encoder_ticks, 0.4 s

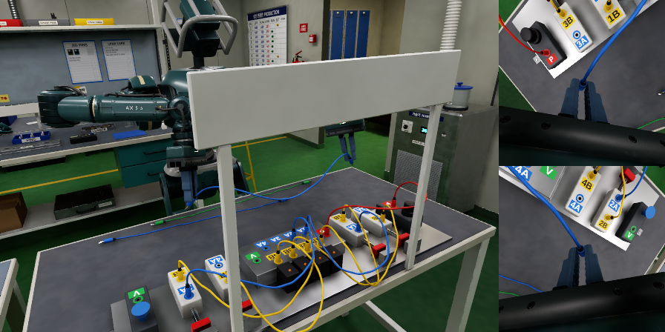R joints 103 47 -99 112 79 -86 21, 482 -207 191, 30 -12 -95, 65 -69 30, 10. L joints 109 61 -107 109 84 -79 -2, 486 300 192, 27 6 -96, -74 -63 -25, 10. Torso joints 380. Base. Camera 1161 -384 530, -83 42 -36, 46 89 -4
3217,2583,919,3323,2948,1072,2285,10,3287,2744,835,3291,3009,1148,2022,10,380,0,0,2048

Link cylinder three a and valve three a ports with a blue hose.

3194,2503,970,3300,2854,1173,2600,0,3264,2841,888,3241,3036,1311,2088,0,380,0,0,2048
